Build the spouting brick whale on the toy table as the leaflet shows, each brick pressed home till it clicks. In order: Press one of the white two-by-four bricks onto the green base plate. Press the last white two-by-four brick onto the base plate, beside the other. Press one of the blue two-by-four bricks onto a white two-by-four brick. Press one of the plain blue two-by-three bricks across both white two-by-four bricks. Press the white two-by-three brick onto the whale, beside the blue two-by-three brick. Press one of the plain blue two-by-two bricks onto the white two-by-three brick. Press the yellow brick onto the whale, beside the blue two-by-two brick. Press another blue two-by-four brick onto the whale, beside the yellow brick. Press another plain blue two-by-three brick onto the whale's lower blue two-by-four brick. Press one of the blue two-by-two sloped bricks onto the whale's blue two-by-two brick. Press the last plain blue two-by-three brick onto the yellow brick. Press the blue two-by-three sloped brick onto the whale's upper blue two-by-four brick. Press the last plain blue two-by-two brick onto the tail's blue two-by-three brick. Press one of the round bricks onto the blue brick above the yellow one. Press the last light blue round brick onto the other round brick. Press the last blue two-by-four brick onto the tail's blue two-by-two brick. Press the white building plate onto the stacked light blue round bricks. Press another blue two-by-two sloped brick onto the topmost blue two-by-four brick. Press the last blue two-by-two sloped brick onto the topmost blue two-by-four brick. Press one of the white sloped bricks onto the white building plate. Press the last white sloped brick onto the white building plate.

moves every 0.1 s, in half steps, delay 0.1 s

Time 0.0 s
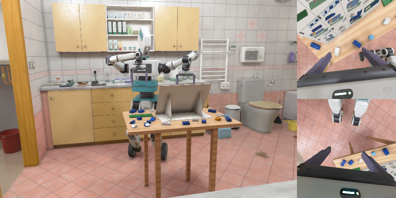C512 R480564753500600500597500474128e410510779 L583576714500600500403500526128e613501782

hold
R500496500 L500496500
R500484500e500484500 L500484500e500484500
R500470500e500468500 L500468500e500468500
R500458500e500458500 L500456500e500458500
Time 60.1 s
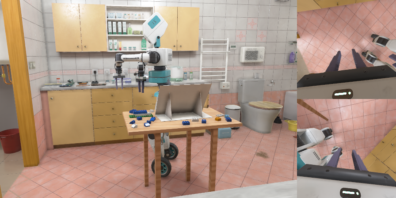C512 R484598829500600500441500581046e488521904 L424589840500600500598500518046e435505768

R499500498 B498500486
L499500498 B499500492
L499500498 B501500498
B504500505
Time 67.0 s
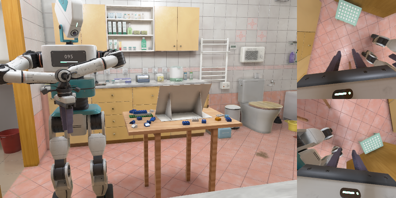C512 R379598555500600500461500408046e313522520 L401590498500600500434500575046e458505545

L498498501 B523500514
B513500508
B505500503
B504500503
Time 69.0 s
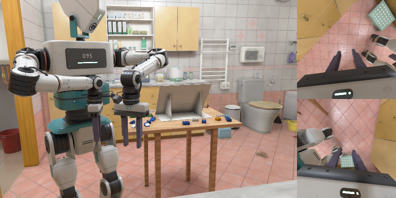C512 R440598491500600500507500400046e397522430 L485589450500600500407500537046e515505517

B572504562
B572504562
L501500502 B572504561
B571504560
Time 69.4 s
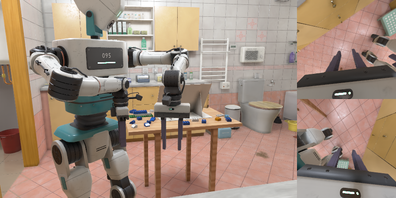C512 R472598475500600500526500403046e441522407 L523589443500600500402500519046e540505515

B569504559
B567504557
B564503555
B562503553
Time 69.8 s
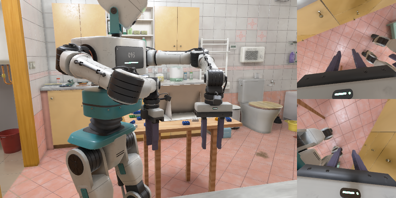C512 R504598466500600500543500410046e486522394 L561589444500600500400500500046e564505517

B558503550
L500500500 B554502547
B550502543
B546502539
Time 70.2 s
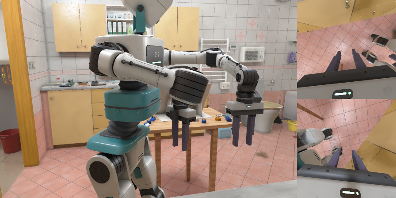C512 R533598463500600500556500417046e526522389 L593590450500600500401500485046e584505523

B541501534
R500500500 B535501530
B530501525
B524500521
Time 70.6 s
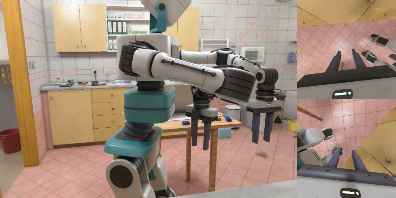C512 R553598464500600500565500424046e555522389 L614590457500600500403500474046e598505529

L499500498 B518500516
B512500510
B506500505
hold
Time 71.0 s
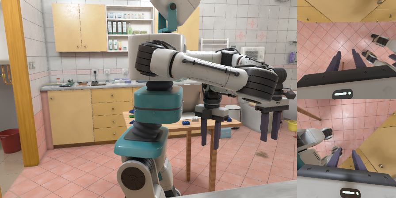C512 R563598465500600500569500427046e568522390 L623590461500600500405500469046e603505532

hold
hold
hold
hold
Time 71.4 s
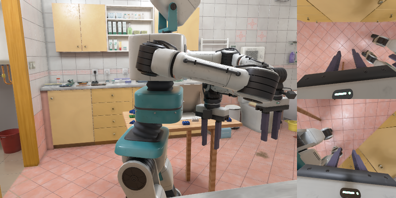C512 R563598465500600500569500428046e568522390 L624590461500600500405500469046e604505532

B501500502
B503500508
B507500515
B511500523
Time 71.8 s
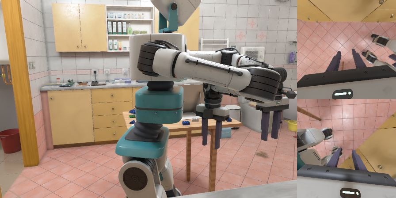C512 R564598466500600500570500429046e570522391 L625589463500600500405500468046e604505533

B515500531
L501500502 B518501538
R501500502 B521501545
B524501551
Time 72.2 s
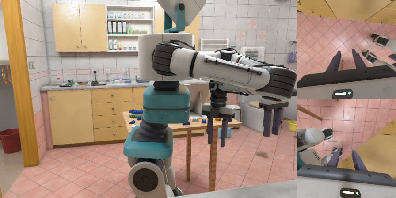C512 R572598471500600500577500436046e584522396 L633589475500600500409500458046e605505541

B526501557
B528502562
L499502503 B531502567
B533502571
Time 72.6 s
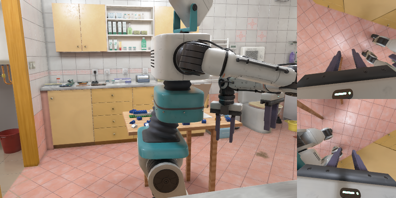C512 R585598483500600500587500451046e609522411 L644589497500600500418500442046e605505556

B535502575
B536503577
B537503580
B537503581
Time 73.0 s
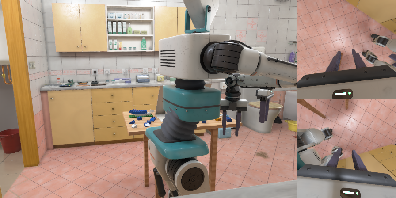C512 R599598501500600500596500473046e638522435 L653590529500600500434500425046e601505577

B537503582
B538503582
B538503581
B537503579
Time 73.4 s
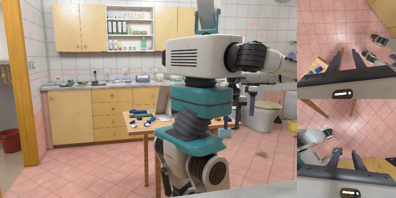C512 R608598523500600500600500498046e662522470 L653590564500600500455500411046e591505597

B535502577
B534502574
B532502570
B530502566
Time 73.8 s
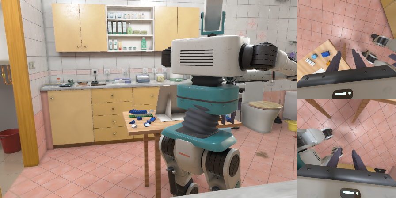C512 R612598545500600500598500521046e677522507 L646590595500600500477500403046e577505614

B528502562
B526502556
B523501550
B520500544
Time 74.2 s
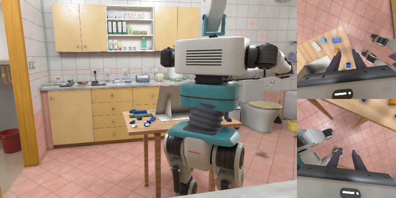C512 R611598563500600500592500539046e682522539 L635590619500600500495500400046e563505624

L502498499 B517500537
B514500529
B511501522
B507500515
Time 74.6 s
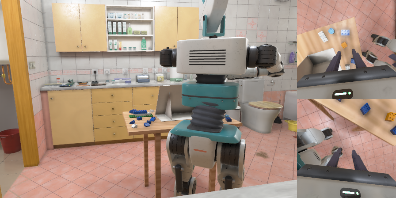C512 R609598573500600500588500548046e682522558 L627590631500600500506500400046e555505629

L501500497
R501500497
hold
hold
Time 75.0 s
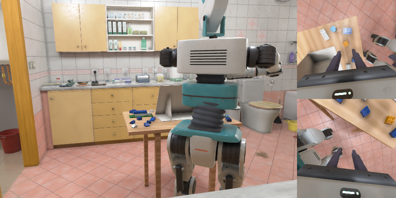C512 R608598574500600500587500550046e682522562 L626589632500600500507500400046e553505630

hold
R510496494 L490502499
R525492488 L476506497
R547484478 L454514500500502504500
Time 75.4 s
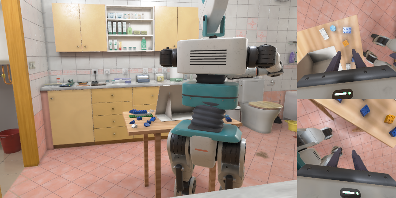C512 R610597574500600500587500550046e683521562 L624590632500600500507500400046e552505630

R564480471 L434524500499504510500
R566488470 L417536498498506513500
R556502473 L405544498499506514500e449506510
R536516482 L403548499500506516500e454506507
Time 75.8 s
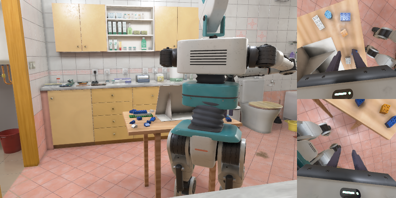C512 R623594568500600501587500550046e694518551 L609596632493600500504500400046e543506633

R517522493 L408548499500506516500e459514504
R505516497 L418548497499506514500e463516502
L433546498500506512500e473514501
L459536500500504509500
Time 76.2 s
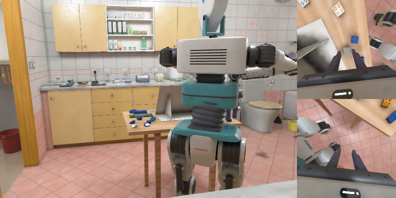C512 R626598566500600500587500550046e698518546 L590607632482598500499500400046e534509634

L481524499
L496512500499502503500
L498504501
L500500500500500500500
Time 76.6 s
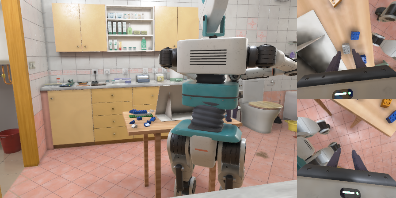C512 R626598566500600500587500550046e698519546 L586611632479598500497500400046e533511634

hold
hold
L498502501501500493500
L497504499499500487500
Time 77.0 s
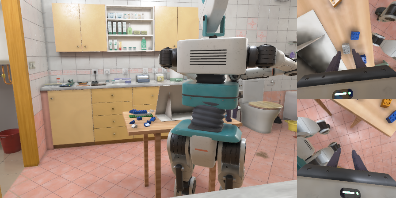C512 R626598566500600500587500550046e698519546 L586612632480598501497500400046e533511634

L495506498499500487500
L496510500500500488500
L497514499
L497518499
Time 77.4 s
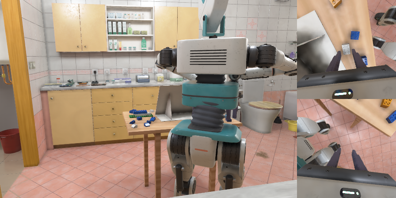C512 R626598566500600500587500550046e698519546 L585613632489599501497500400046e525512634

L497520499
L498520501
L498518501
L500514500500500500460
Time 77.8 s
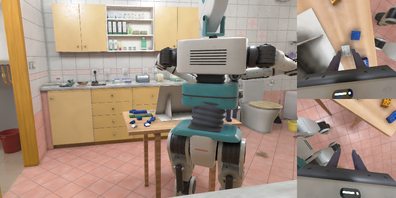C512 R626598566500600500587500550046e698519546 L584618632489599500498500400046e525514634

L500508500500500500460
L500502500500500500460
L500500500500500500462
hold
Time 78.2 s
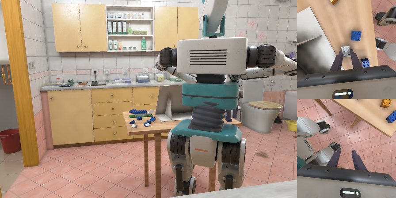C512 R626598566500600500587500550046e698519546 L584619632489599500497500400030e526515634

hold
L500498500
L500488500
L497474499
L493456495e486470503
L485440490500498500500e474458503
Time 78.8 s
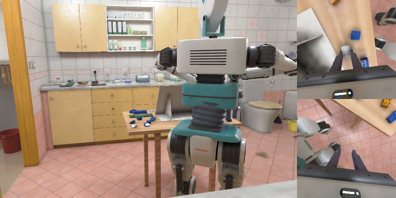C512 R626598566500600500587500550046e698519546 L584616632489599500497500400030e525514634

L464428476
L444420465498498501500
L432412464498496501500
L429406471498494501500
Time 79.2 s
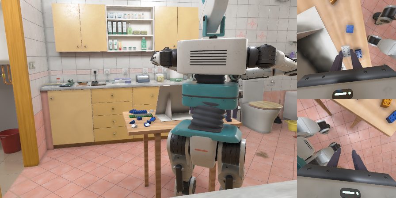C512 R626598566500600500587500550046e698519546 L576601627490599501499501400030e514504634

L430402481e415452470
L432398492499496503500e421454464
L436396504499496503500e425462459
L437394514498496501500e429470455
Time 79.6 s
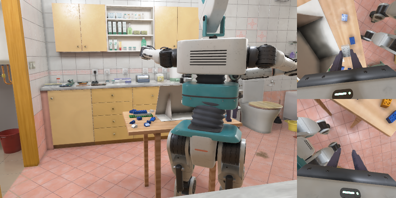C512 R626598566500600500587500550046e698519546 L561579623490600501502501400030e495494627

L437396526498496501500
L438400537499496503500
L436408549499496503500
L432418563499496503500
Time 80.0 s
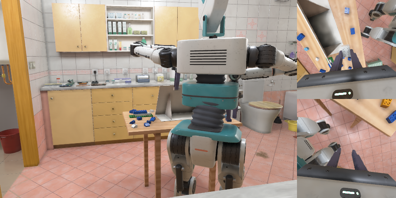C512 R626598566500600500587500550046e698519546 L548557629490600500505501400030e480490617

L427438575498496501500
L423462584501496502500
L420496588501496502500
L422528587501496502500e487512489
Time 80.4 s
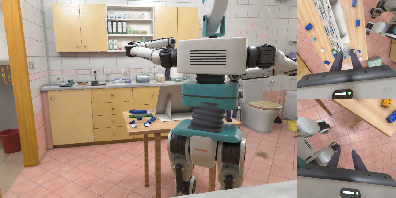C512 R626598566500600500587500550046e698519546 L532543644490600499508500400030e473491612

L426558580501496502500
L431576570503496501500
L436594558503496501500
L444602552503496501500
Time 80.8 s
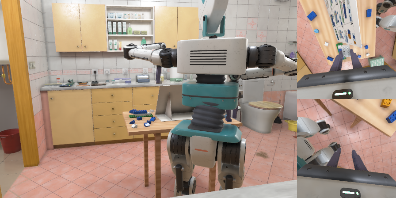C512 R626598566500600500587500550046e698519546 L517553661490600498511499401030e470495610

L451610543501496502500
L458614535501496502500
L464618529503496501500e511514512
L471618525503496501500
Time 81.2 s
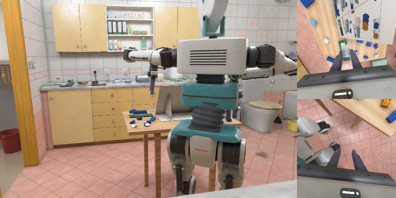C512 R626598566500600500587500550046e698519546 L506577670490599497514499401030e471500611

L480606518503496501500
L488590511
L494562506
L499536503
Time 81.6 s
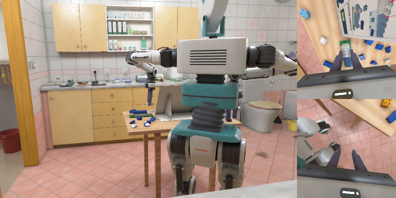C512 R626598566500600500587500550046e698519546 L501599674490599498517499401030e475504615

L501516502502498499500
L500506500
L500500500500500500500
L500500500
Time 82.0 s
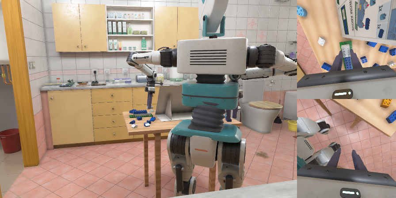C512 R626598566500600500587500550046e698519546 L501604675490599498518500402030e476505616

L500502500
L500514500
L499524503
L498528501
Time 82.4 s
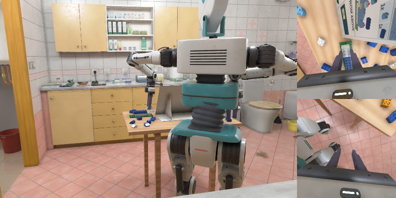C512 R626598566500600500587500550046e698519546 L501606675490599498518500402030e476506616

L497524499
L497520499
L500518500
L500514500
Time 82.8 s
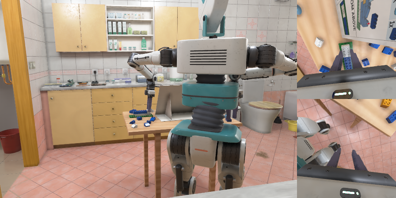C512 R626598566500600500587500550046e698519546 L501612675490599498518500402030e478508617

L502512499
L501516497
L501518497
L501518497497500499500
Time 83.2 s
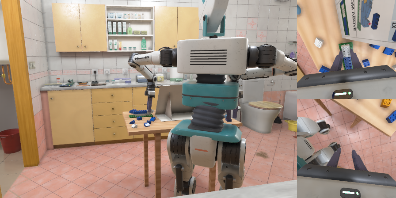C512 R626598566500600500587500550046e698519546 L501612675489599499518501402030e478508618

hold
L501514497
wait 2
L501508497500500500500
L500502500500500500516
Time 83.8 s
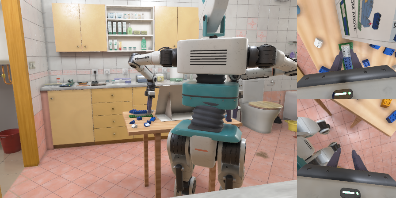C512 R626598566500600500587500550046e698519546 L501613675489599498518500402030e479509618

L500500500
hold
hold
L500498500
L500488500e501486502
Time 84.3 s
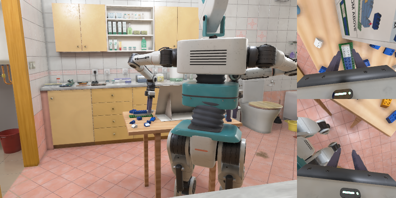C512 R626598566500600500587500550046e698519546 L501613675489599498518500402046e478508618

L500472500e493486495
L500448500500498500500e484484488
L499426498500494500500e477482483
L504402495500488500500e477472476
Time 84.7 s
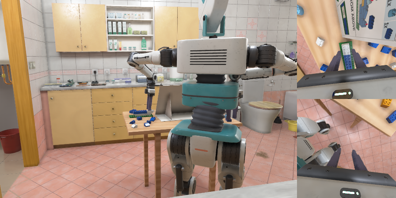C512 R626598566500600500587500550046e698519546 L501606675489599498518500402046e476506616

L506388490499482498500
L509380483499480498500
L511382475499480498500
L518384467499478498500
